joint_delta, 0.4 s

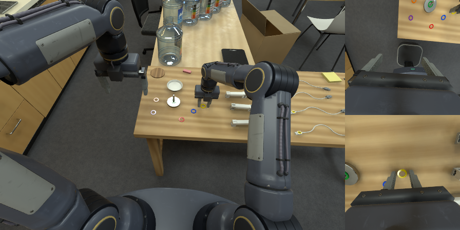R joints -8 62 -3 65 -21 57 20, 606 -127 14, 0 0 -100, 0 -100 0, 37. L joints -22 12 -3 92 -18 84 23, 412 171 308, 0 0 -100, 0 -100 0, 110. Torso joints 514. Camera 46 4 698, 58 3 -82, 6 -100 0

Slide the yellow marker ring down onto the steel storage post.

R497504497500498498504493
